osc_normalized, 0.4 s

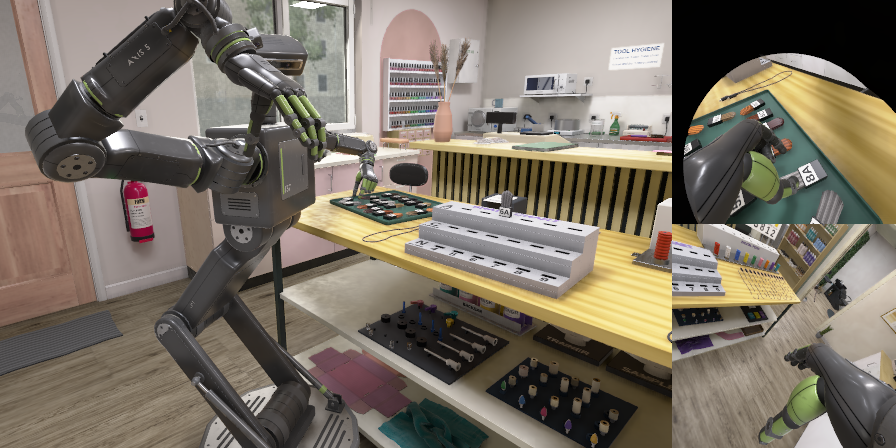R 287 -422 352, 0 0 -100, 100 0 0, 96, tips 15 -12 123, 21 106 124, 4 106 125, -13 107 122, -28 104 102. L 70 627 49, -32 -29 -90, -65 76 -1, 23, tips 15 -20 124, 15 -73 125, 6 -43 74, -10 -40 66, -22 -39 59. Base. Camera 582 -987 421, -34 90 -28, 94 35 -2

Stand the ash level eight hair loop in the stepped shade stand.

[0.000, 0.000, 0.000, 0.000, 0.000, 0.000, -1.00, 0.000, 0.000, 0.000, 0.000, 0.000, 0.000, 0.000, 0.000, 0.000, 0.000, 0.000, 0.000, 0.000, 0.000, 0.000, -0.017, -0.006, -0.012, -0.001, -0.001, 0.006, 0.53, 0.000, 0.000, 0.000, 0.000, 0.000, 0.000, 0.000, 0.000, 0.000, 0.000, 0.000, 0.000, 0.000, 0.000, 0.000, 0.000, 0.000, 0.000]
